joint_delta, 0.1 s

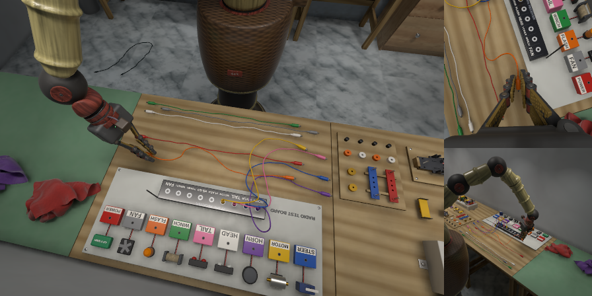R joints 30 47 9 92 33 43 50, 611 -211 96, 10 37 -92, 96 -28 -1, 11. Torso joints 285. Base. Camera 817 70 680, -41 -9 -91, -18 98 -1

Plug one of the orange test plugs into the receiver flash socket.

R503479538531745537393489 B500500500
